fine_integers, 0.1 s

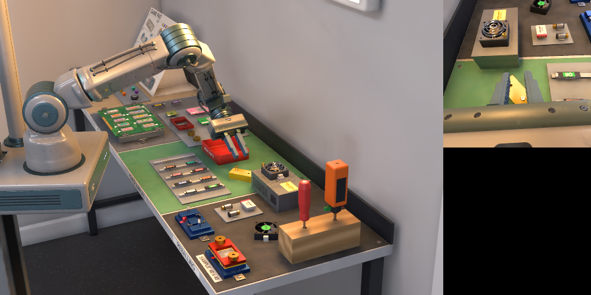R 562 188 84, 37 -72 -58, -89 -46 0, 22. Base. Camera 556 -1690 943, -2 91 -41, 100 1 -3
56219,18779,8393,20806,-12654,10724,2215,0,0,0

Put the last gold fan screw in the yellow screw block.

58765,15574,10297,21414,-11934,11183,2215,-7,0,-2
